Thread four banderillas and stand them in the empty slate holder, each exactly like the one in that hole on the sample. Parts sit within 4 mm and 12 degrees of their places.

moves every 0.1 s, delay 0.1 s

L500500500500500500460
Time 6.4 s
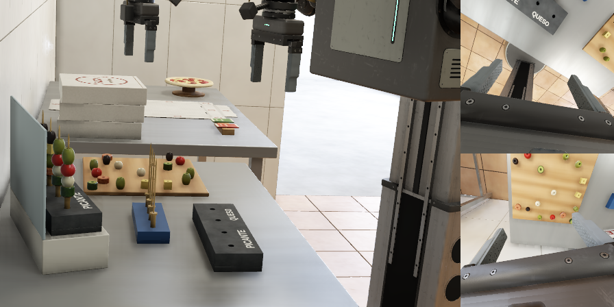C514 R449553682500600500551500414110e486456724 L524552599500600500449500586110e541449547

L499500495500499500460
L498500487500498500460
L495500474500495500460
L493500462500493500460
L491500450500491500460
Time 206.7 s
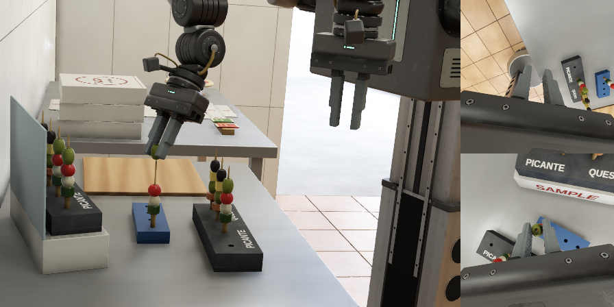C514 R471584569468587462423500564019e462496641 L546552510500600500409500542020e596459482

R500528500
R500522500
R500512500
R501505501
hold
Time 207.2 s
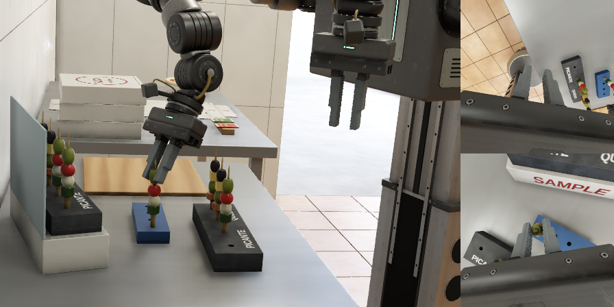C514 R471596569468587462423500564019e462505640 L545552510500600500409500542020e596459482

hold
hold
R500500500500500500512
hold
hold
hold
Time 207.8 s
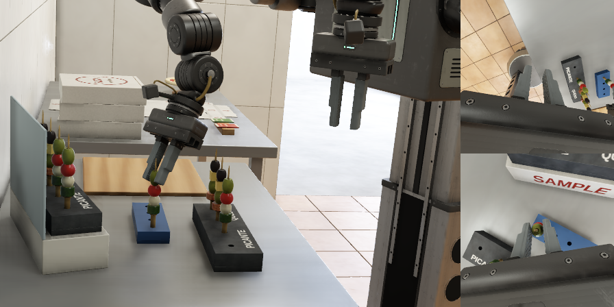C514 R471596569468587462423500564027e462506640 L546552510500600500409500542020e596459482

R500497500502500498500
R500492500505500495500e502485495
R500488500509500493500e504482491
R501488501511500491500e505481490
R502491501512500490497e506486488
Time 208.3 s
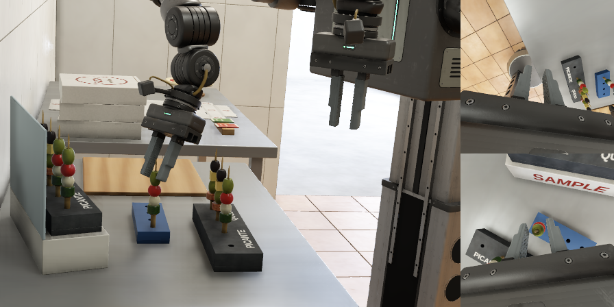C514 R471593569473590467423500564031e463501639 L545552510500600500409500542020e596459482

R501493501513500489500e507488486
R502497502514500489500e508494484
R502497501514500488500
R502498502514500489500
R501498501512500490500
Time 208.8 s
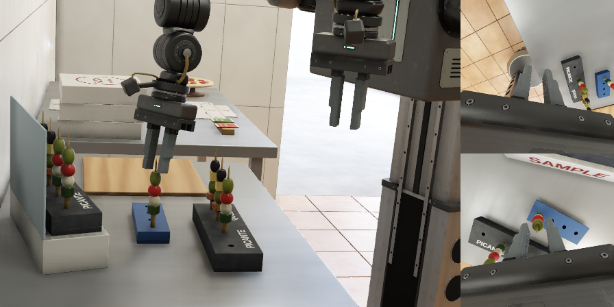C514 R472590570490599487423500564028e466497632 L546552510500600500409500542020e596459482

R501499501509500493500
R501499501
hold
hold
R500500500500500500500
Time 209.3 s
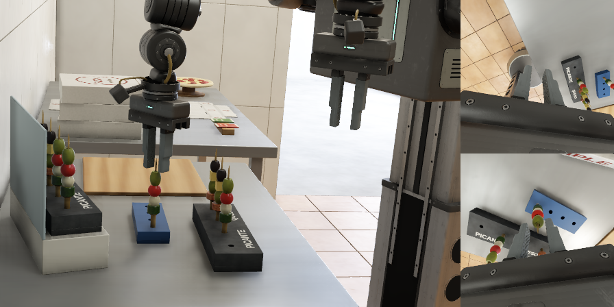C514 R472590570500600500423500564028e469497626 L546552510500600500409500542020e596459482

R500500500
hold
R500500500500500500472
hold
hold
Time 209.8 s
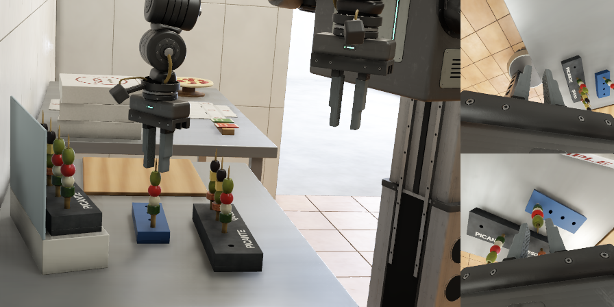C514 R472590570500600500423500564025e469497626 L546552510500600500409500542020e596459482

hold
hold
hold
R500493500
R500486500
R500478500
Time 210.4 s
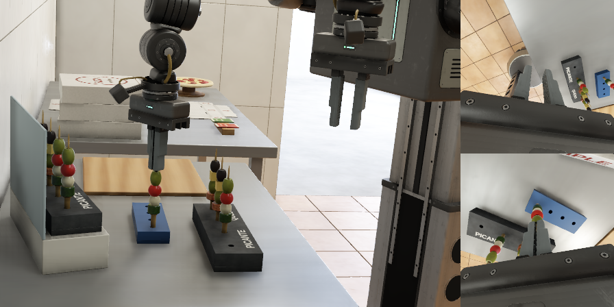C514 R472589570500600500423500564002e469496626 L546552510500600500409500542020e596459482

R501475500
R505476498e504479499
R510480494e508477494
R521489488e512485486
R530496481e515495479
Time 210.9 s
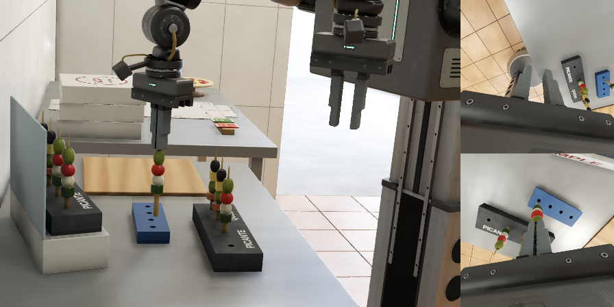C514 R474579569500600500423500564002e471488626 L545552510500600500409500542020e596459482

R540501475
R544502472
R547503471
R546503472
R543503474
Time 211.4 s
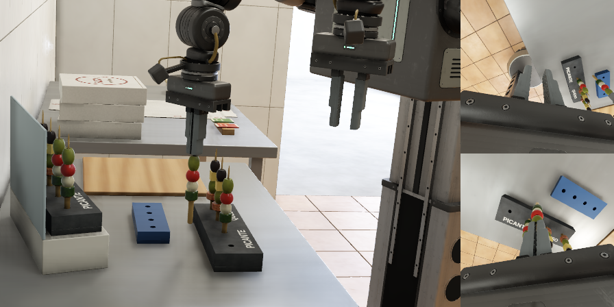C514 R492579558500600500423500564002e480488614 L546552510500600500409500542020e596459482

R537502478
R528501483
R519501488
R510501494
hold
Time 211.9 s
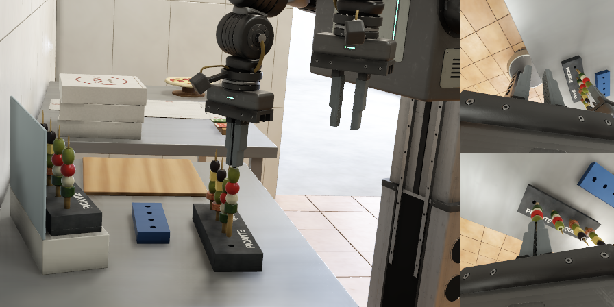C514 R508580547500600500423500564002e491490603 L546552510500600500409500542020e596459482

hold
hold
hold
R500500500
R499502499
R498505498
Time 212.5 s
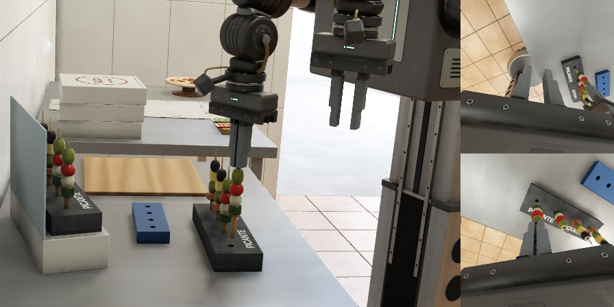C514 R509580547500600500423500564002e491490602 L546552510500600500409500542020e596459482

R498506498
R499506499
R500506500
R501506500
R501506500
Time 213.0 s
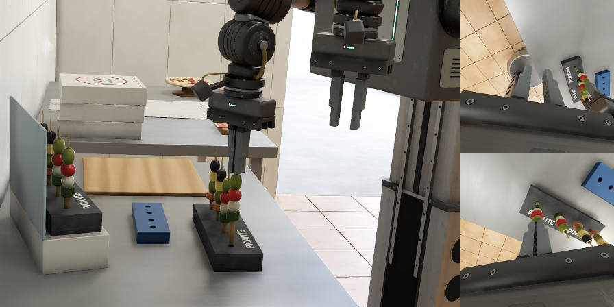C514 R508583546500600500423500564002e492492601 L546552510500600500409500542020e596459482

R500506500
R500507500
R500507500
R500506500
R500506501
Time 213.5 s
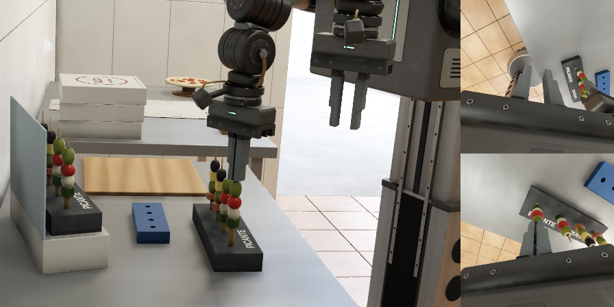C514 R509586546500600500423500564002e492494601 L546552510500600500409500542020e596459482

R500506501
R500506501
R500504500
R500502500
hold
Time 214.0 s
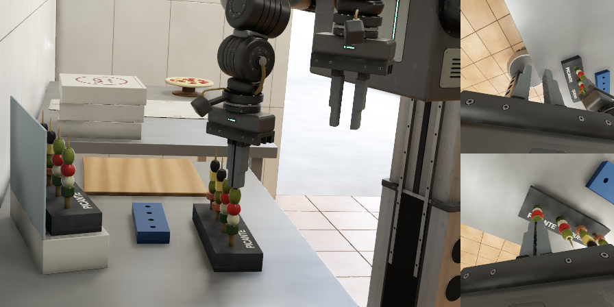C514 R509589546500600500423500564002e492496601 L546552510500600500409500542020e596459482

hold
R500500501500500500518
hold
hold
hold
hold
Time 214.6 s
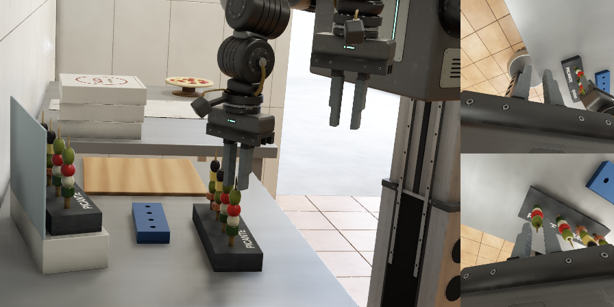C514 R508589546500600500423500564020e492496601 L546552510500600500409500542020e596459482

hold
R500498500
R500493500
R500486500
R500476501
R501469502
R503467508
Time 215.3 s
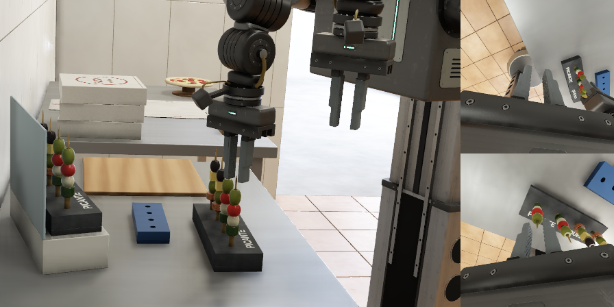C514 R509584546500600500423500564020e492493601 L546552510500600500409500542020e596459482

R506471517e493471513
R509477529e489469518
R511481538
R512484540
R511487535
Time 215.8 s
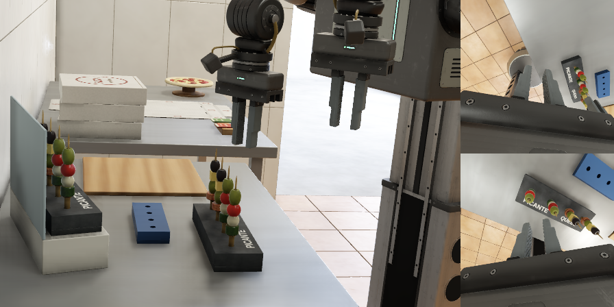C514 R512571556499600499423500564020e487480608 L546552510500600500409500542020e596459482

R509490526e493485514
R506493518e500482509
R504496510e502486505
hold
hold
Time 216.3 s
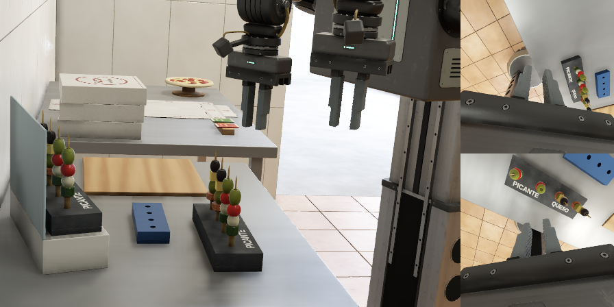C514 R515567568500600500423500564020e484473615 L546552510500600500409500542020e596459482

hold
hold
hold
hold
hold
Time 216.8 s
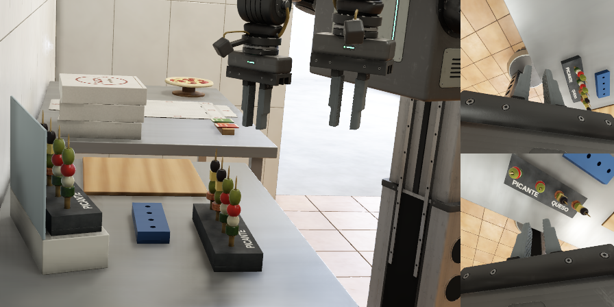C514 R515567568500600500423500564020e484473615 L546552510500600500409500542020e596459482

hold
hold
hold
hold
hold
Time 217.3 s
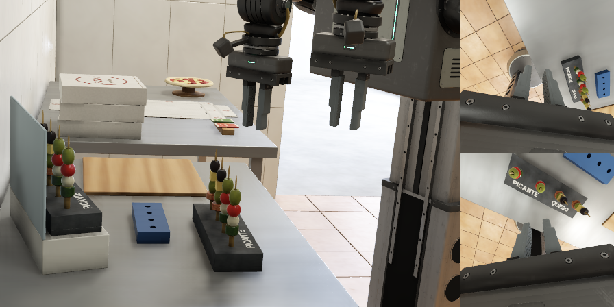C514 R516567568500600500423500564020e484473615 L546552510500600500409500542020e596459482

hold
hold
hold
hold
hold
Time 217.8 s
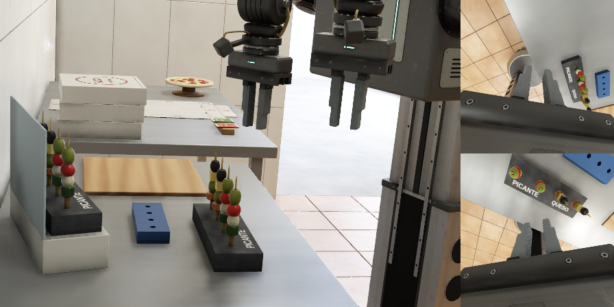C514 R516567568500600500423500564020e484473615 L546552510500600500409500542020e596459482

done
